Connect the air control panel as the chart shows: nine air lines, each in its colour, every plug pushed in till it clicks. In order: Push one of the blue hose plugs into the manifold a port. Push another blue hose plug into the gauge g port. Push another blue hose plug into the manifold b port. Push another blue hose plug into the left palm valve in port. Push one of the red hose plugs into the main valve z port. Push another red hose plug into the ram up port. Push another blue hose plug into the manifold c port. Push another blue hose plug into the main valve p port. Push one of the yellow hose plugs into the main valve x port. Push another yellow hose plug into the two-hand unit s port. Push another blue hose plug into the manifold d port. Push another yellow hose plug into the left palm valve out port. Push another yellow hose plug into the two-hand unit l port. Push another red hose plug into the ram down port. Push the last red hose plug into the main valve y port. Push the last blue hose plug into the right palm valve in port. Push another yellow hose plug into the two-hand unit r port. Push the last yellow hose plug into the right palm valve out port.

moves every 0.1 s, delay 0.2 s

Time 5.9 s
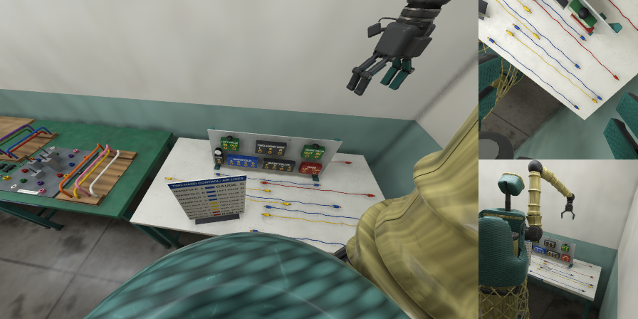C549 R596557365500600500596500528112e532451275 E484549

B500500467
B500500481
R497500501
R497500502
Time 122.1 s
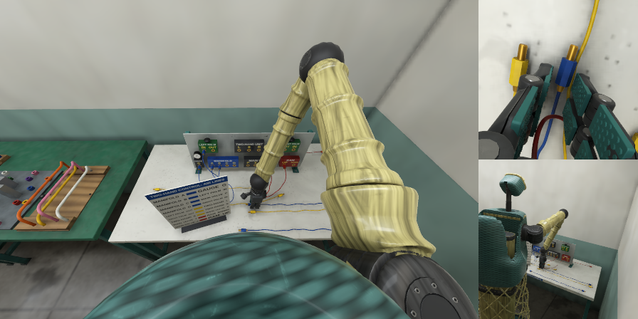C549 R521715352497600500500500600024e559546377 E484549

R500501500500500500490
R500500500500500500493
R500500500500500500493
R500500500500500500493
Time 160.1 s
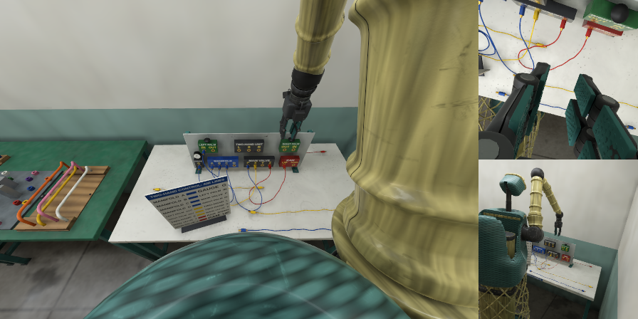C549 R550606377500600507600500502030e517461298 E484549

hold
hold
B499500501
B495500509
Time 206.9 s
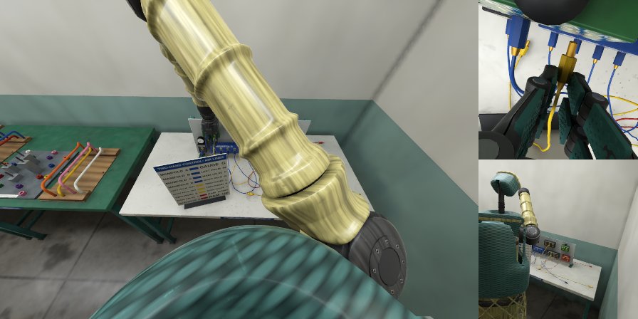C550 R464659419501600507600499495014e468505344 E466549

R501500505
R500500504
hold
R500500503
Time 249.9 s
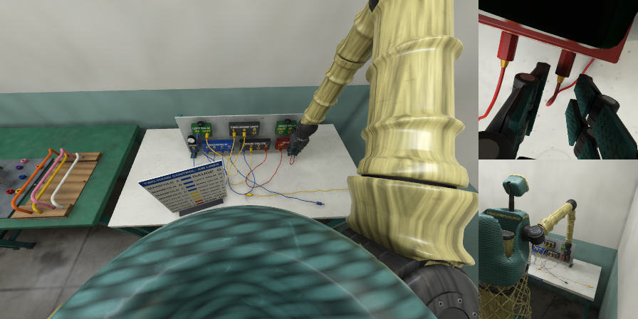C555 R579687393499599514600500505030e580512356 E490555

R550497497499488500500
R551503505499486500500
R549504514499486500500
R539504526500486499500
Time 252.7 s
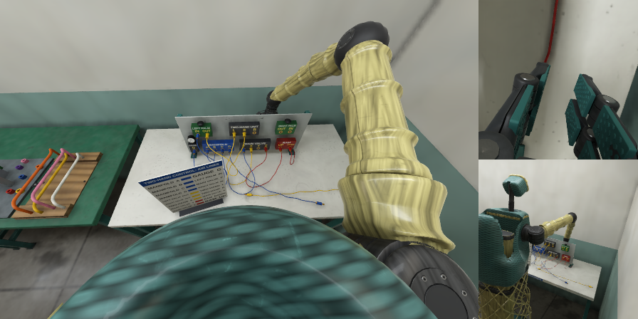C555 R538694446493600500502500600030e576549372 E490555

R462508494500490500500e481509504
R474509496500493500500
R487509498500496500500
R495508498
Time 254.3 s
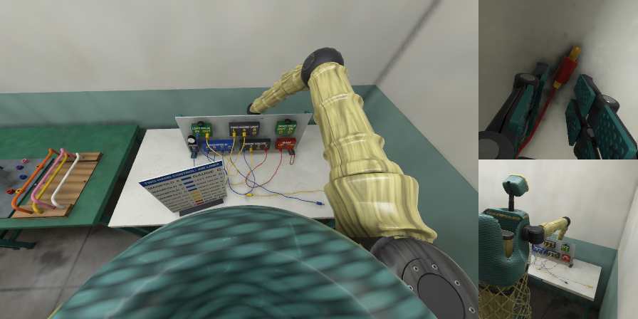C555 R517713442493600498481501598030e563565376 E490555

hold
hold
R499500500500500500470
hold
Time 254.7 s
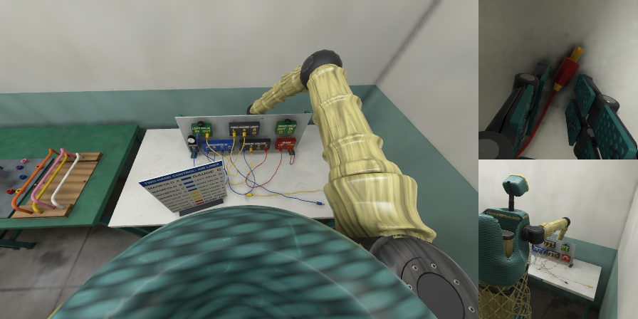C555 R517714442493600499480500598030e563566376 E490555

R500500500
hold
hold
hold
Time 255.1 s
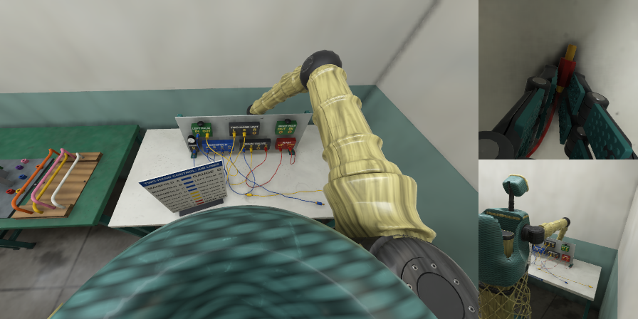C555 R517714442493600499480500598014e563566376 E490555

R501489500
R505477500500501500500
R516468502500504500500
R529466504500507500500
R538467506499509500500
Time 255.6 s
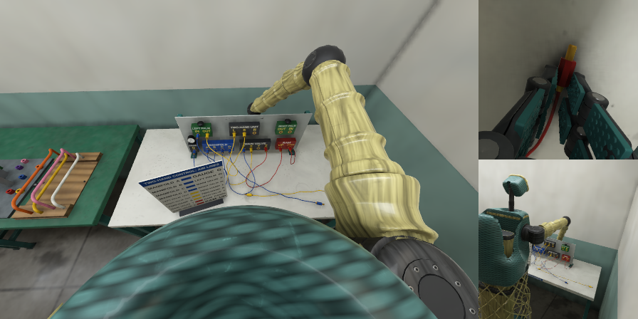C555 R519708442493600499482500598014e566558374 E490555

R545472507499510500500
R547475507499510500500
R546475508500510500500
R547475507500510500500e532486489
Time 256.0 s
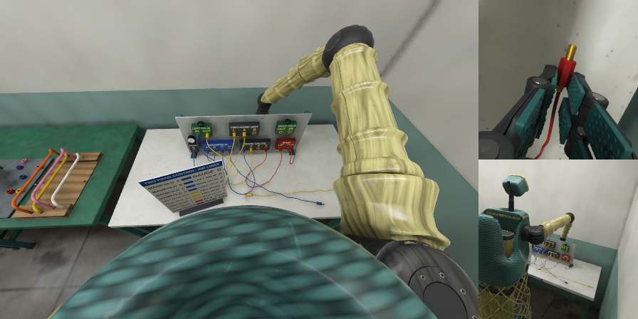C555 R537694445493600500496500600014e579548371 E490555

R547475507499511500500e532488488
R547475507500511500500
R547475508500510499500
R547475507500510499500
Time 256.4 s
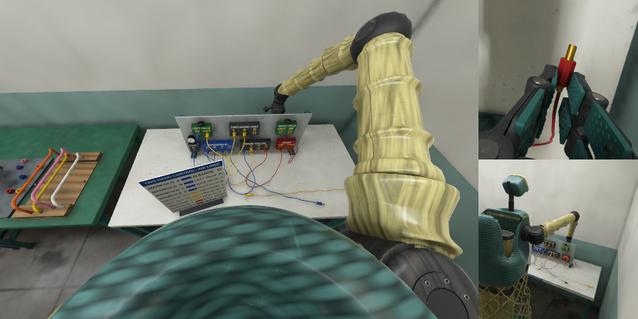C555 R558683449493600501512500599014e593541366 E490555

R546475507500511500500
R547475508500511500500
R547476508499510500500
R546476507499510499500
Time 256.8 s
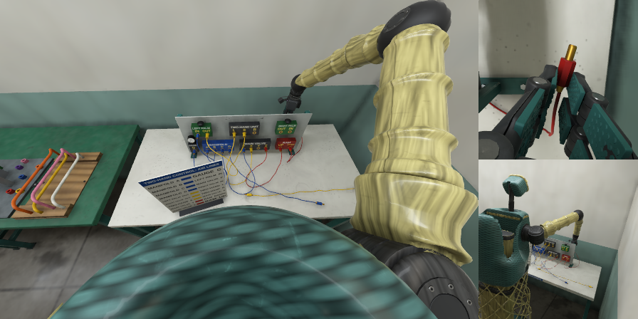C555 R579672453493600502528500596014e603537360 E490555

R546476504500510499500
R544478495501510499500
R540483482500510500500e526486480
R529491467500510500500e525480477
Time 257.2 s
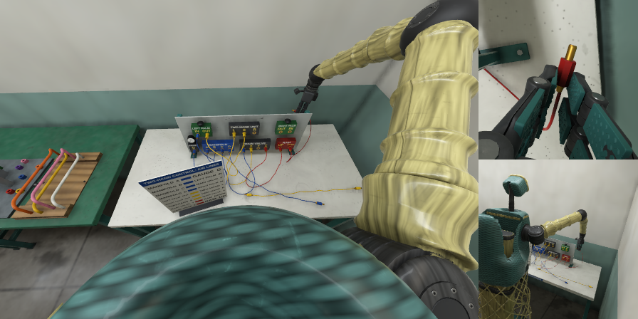C555 R600661455494600503543500590014e612533354 E490555

R519499455499510500500e519474476
R510504449499510500500e514473477
R504506447499510499500e510474479
R502507446499511499500e506475481
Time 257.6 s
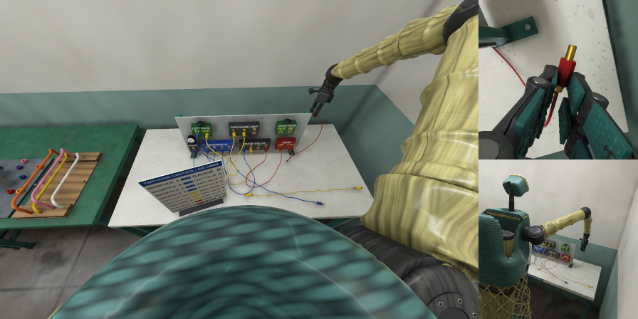C555 R612659439494600504556500583014e621522343 E490555

R503508447499511500500e503476483
R503509447499510500500
R502509447499510500500
R497508448499510500500
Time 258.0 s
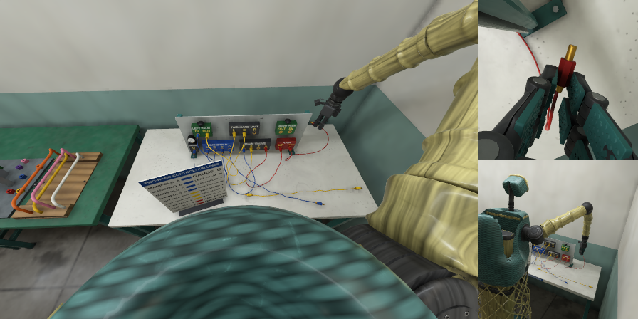C555 R614663416495600505569500572014e624511335 E490555

R491508451500510500500
R478509459499510500500
R465510468499510500500
R455510479499510499500
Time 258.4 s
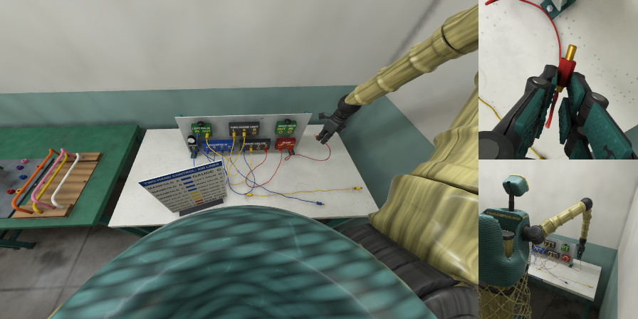C555 R612667394495600506580500560014e618503334 E490555

R448508488499510500500
R446508492500510500500
R447508493500510500500
R447508493500510501500
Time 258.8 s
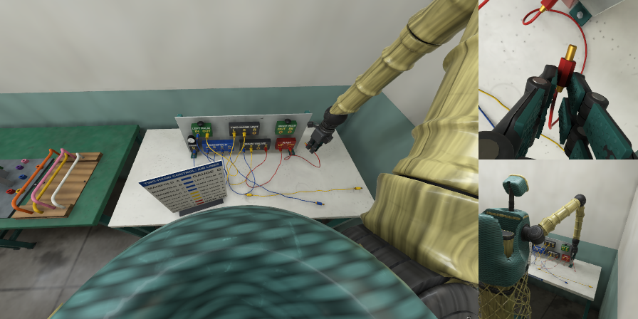C555 R592671385497600506588500547014e594500344 E490555

R447508494500511501500
R447508493500511500500
R446508493500510500500
R446508493500510501500
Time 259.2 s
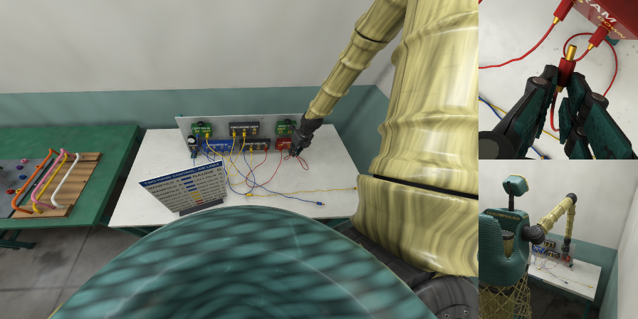C555 R568675382498600506595500532014e569501352 E490555

R447509494500510501500
R450511495500510501500
R454515496500510501500
R465520499500508500500
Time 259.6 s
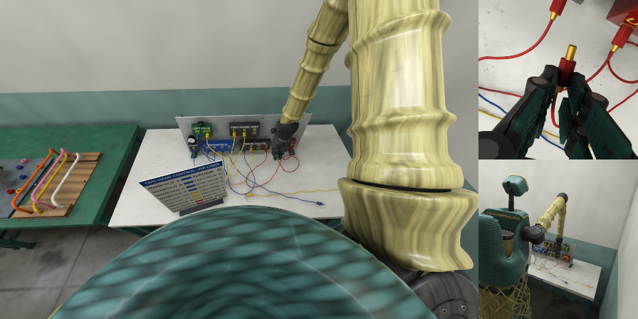C555 R545679379499600506599500516014e545504355 E490555

R478523501500506500500
R490520502
R498514502
R501506501
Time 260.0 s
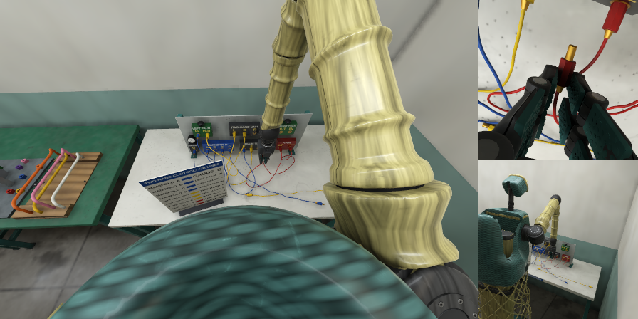C555 R532689378500600506600499505014e534513358 E490555

R500501500
hold
hold
hold
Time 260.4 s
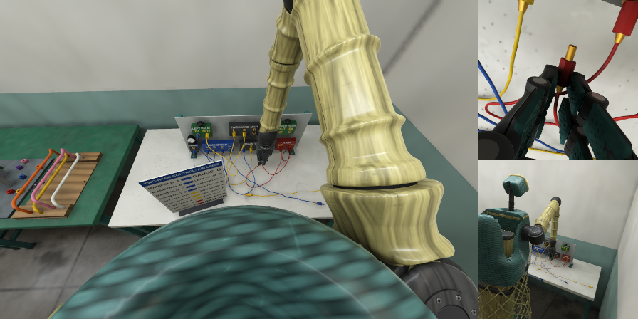C555 R531691379500600506600500505014e534515359 E490555

hold
R501500500
hold
hold
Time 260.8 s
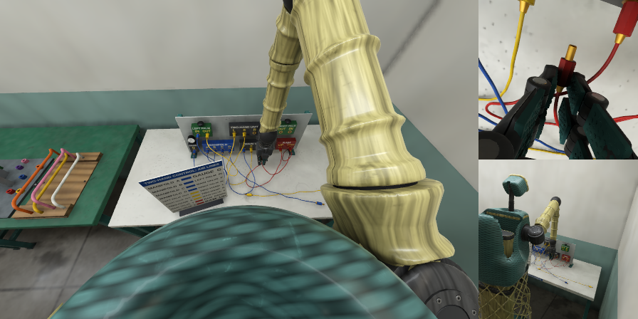C555 R531691379500600506600500505014e534515359 E490555

R500500500
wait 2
R497500508500501500500
R495500516500502500500
R495500519
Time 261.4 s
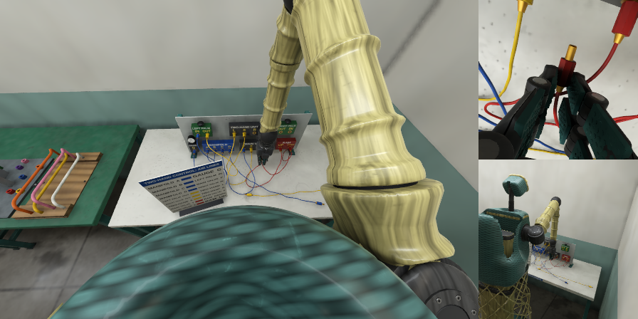C555 R532691380500600506600500505014e534515360 E490555

R496500518
R497500515
R499500512
R499500509
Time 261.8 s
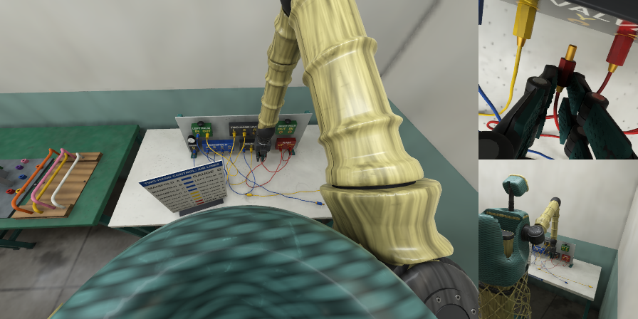C555 R530692388500600506600500503014e533516360 E490555

R499500508
R500500507
R500500506
R500500505
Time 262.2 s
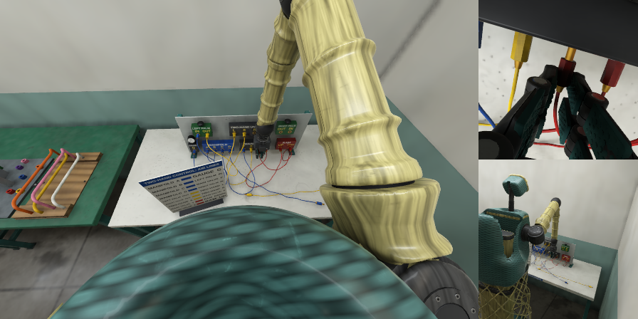C555 R529692392500600506600500503014e534517361 E490555

R500500504501501500500
hold
hold
R500499502503500500500
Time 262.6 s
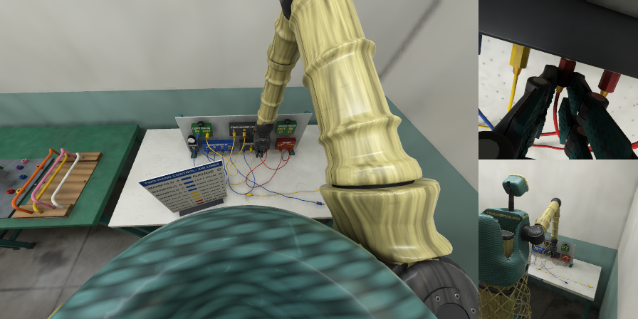C555 R529692393500600506600500503014e534517361 E490555

R500498501506500500500
R500498501507500500500
R500498502507500500500
R500497504
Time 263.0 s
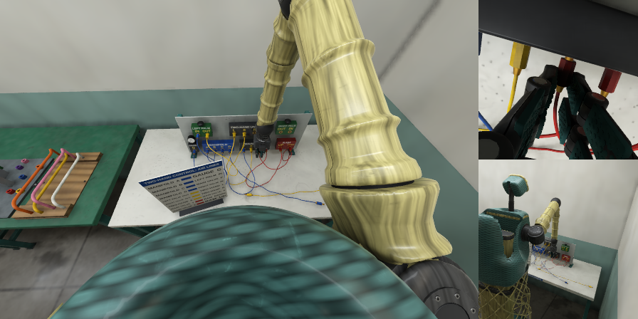C555 R529692392500599511600500503014e532517360 E490555

R500497506
R500497508
R500497511503501500500
R500498512
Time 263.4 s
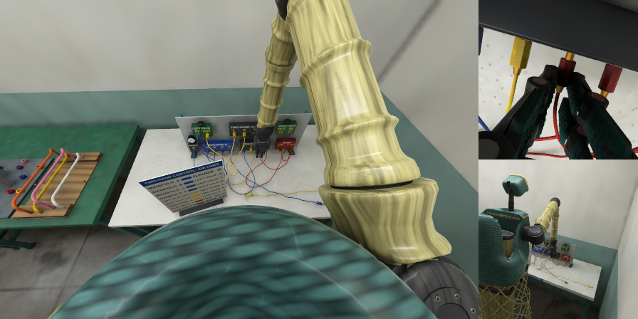C555 R529692393500599513600500504014e532517361 E490555

R500498513
hold
hold
R500499505
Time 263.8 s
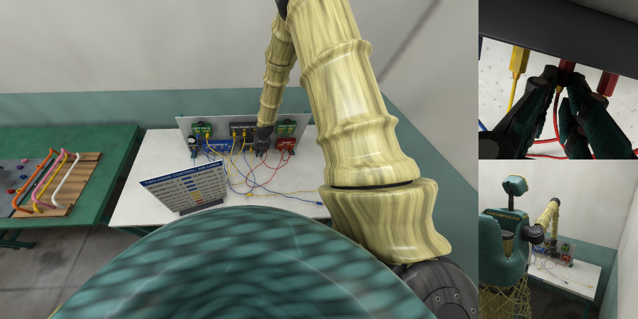C555 R529692395500599513600500503014e532518361 E490555

R500499502
R500499500
R501498499
R500498498
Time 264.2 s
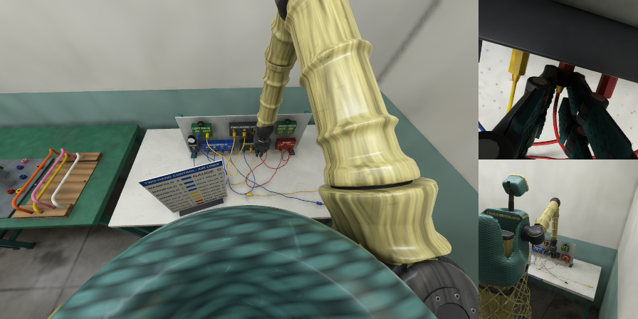C555 R529692394500599515600500503014e531517360 E490555

hold
hold
R500498499501500500516
hold
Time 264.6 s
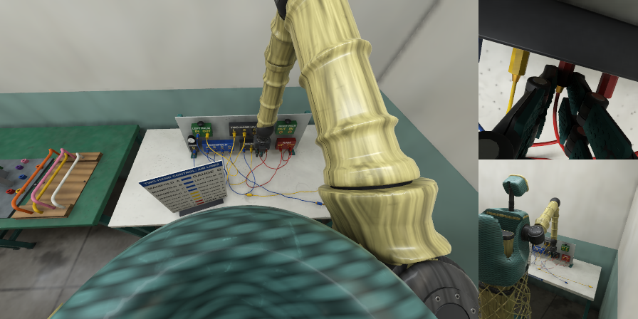C555 R529692394500599515600500503014e531517360 E490555

hold
hold
R500496497
R502488492
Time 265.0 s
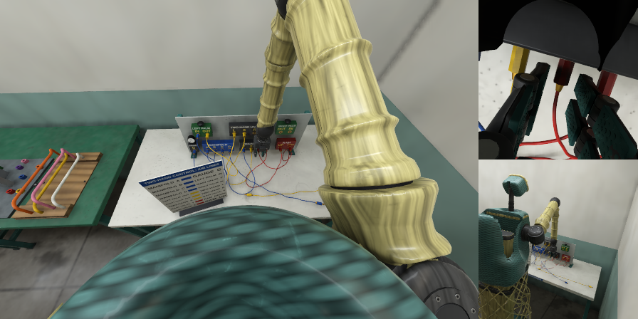C555 R529691394500599516600500503030e531517360 E490555

R506484486500502500500
R511485482500506500500
R516490479499510500500
R521495479499514500500
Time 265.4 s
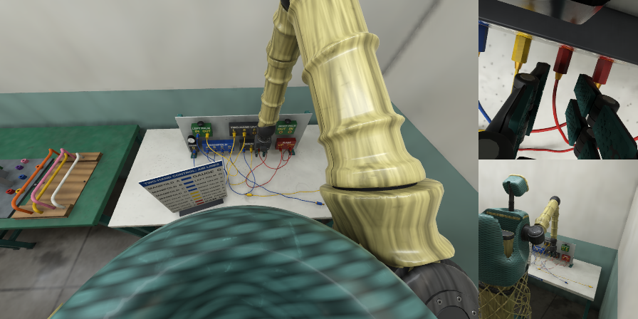C555 R531687390500599516600500501030e532511357 E490555

R524500478499517500500
R525502478499518500500
R525503478499518500500
R525504478498518500500
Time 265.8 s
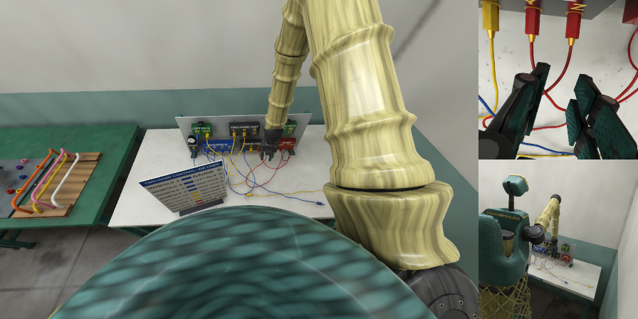C555 R541685380503599515598500478030e537509356 E490555

R525505479499518500500
R525505479499518500500
R525504478499518501500
R525504478499518501500
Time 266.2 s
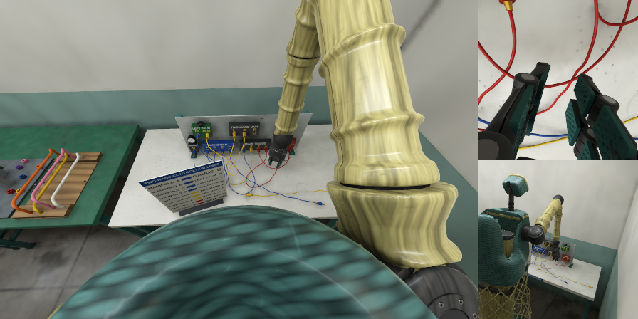C555 R552687370507599512588500452030e545510358 E490555

R525505479499518500500
R525505478499518500500
R525504478499518500500
R525504478499518501500
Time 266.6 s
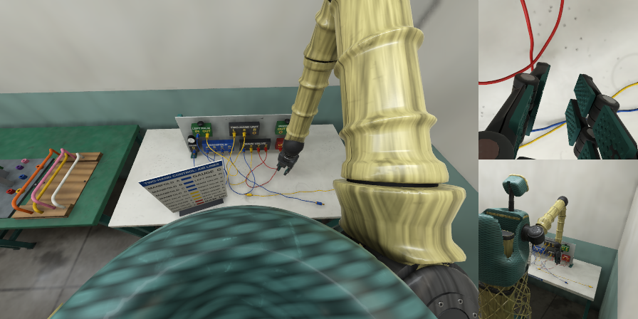C555 R563689361508599509571500429030e558512360 E490555

R525505479500518501500
R526505479500518500500
R525504478499517500500
R524504478499517501500
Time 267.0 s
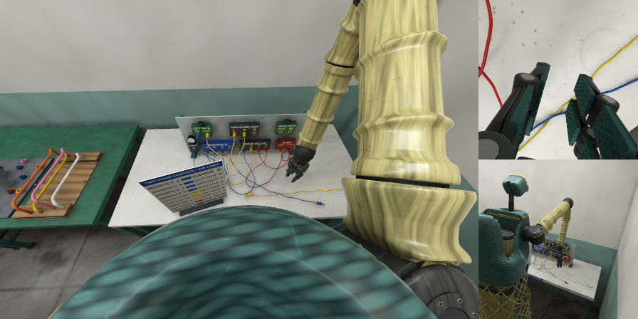C555 R575691352509599506548501412030e574514359 E490555

R525504479500518501500e538506493
R525505478500518501500e538507491
R524505478499518501500e541507489
R524505478499518500500e543507487
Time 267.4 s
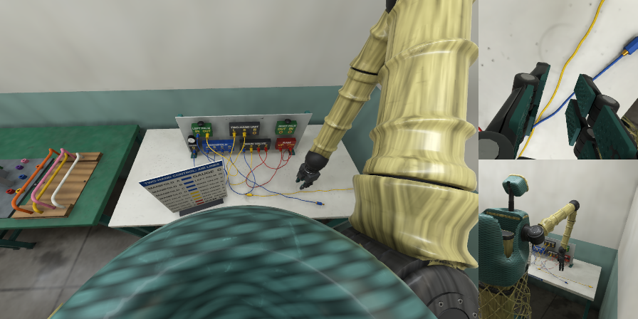C555 R586693342508600503523501403030e592517356 E490555

R525505479500518500500e543508485
R524506480500517501500
R520507482500515501500
R516508485500513500500
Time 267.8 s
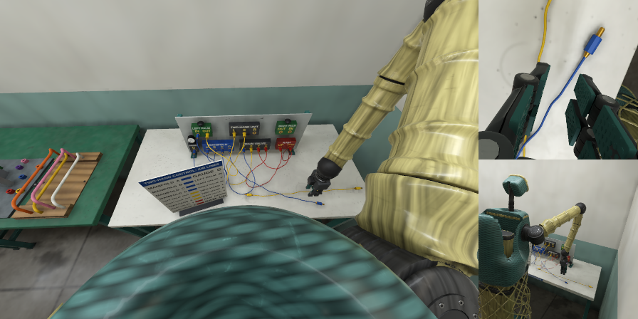C555 R597695333507600500495500400030e612520349 E490555

R511508490500509500500
R505508495500505500500
R502507498500503499500
R500503499
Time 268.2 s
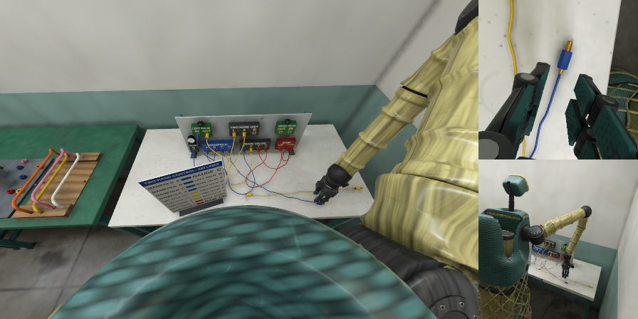C555 R603699328506600498478500402030e623525344 E490555

R499500500500500500500
hold
hold
hold
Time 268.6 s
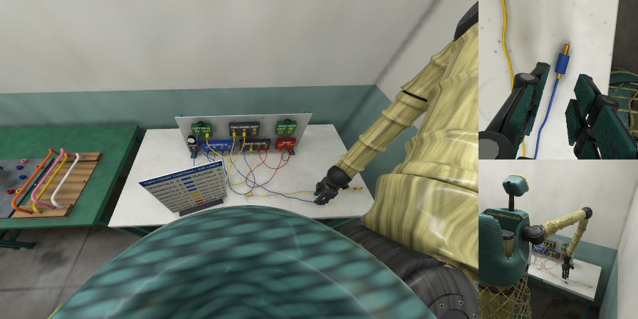C555 R604700327507600498476500403030e623526345 E490555

hold
R498499500
hold
hold
hold
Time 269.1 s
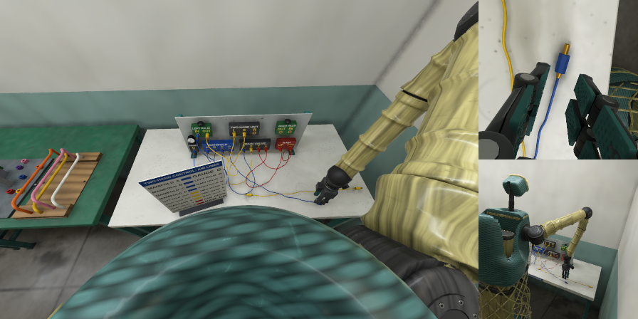C555 R603700327507600498476500403030e623526345 E490555

R500507499500499500500
R499515499
R499520500500499500500
R499521501500499500500
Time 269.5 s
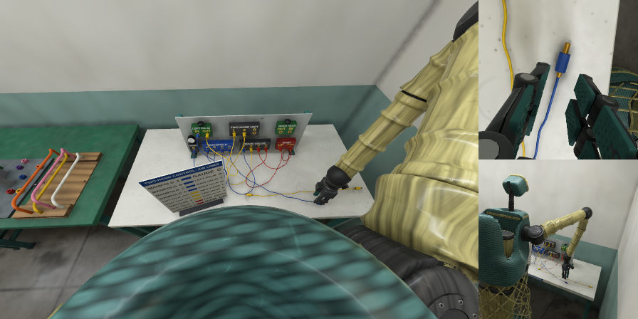C555 R604703327507600498477500403030e624530346 E490555

R500519500500499500500
R499515500
R499510499
R499506499
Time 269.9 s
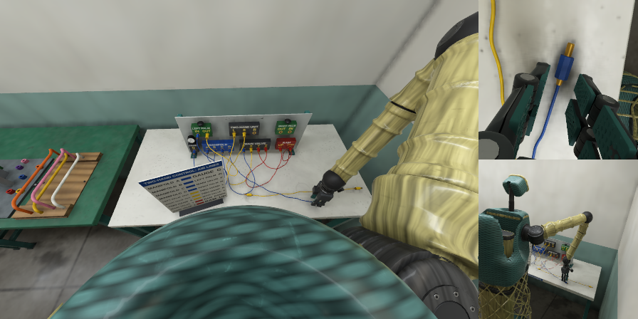C555 R603711327507600498478500402030e626539348 E490555

R500503499
hold
hold
R500499500500500500470
